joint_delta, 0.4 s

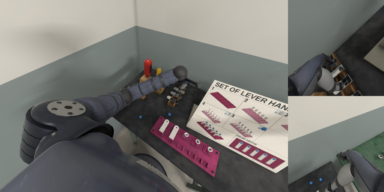R joints 52 62 -13 56 71 -71 37, 617 -614 1127, 38 56 -73, 70 -69 -17, 96, tips 15 -12 123, 21 106 124, 4 106 125, -13 107 122, -28 104 102. L joints 46 18 -42 91 24 -83 33, 621 81 959, -1 -1 -100, -99 17 1, 56, tips 15 -11 125, 24 -82 125, 6 -82 125, -10 -40 66, -22 -39 59. Torso joints 754. Base. Head 35 52. Camera 112 42 1458, 50 35 -79, 57 -82 0

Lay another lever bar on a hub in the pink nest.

R500500500499501500499500i500500500r500500500 L513477501436455513538499t500500500i500500501r500500500l500500500 B500500500
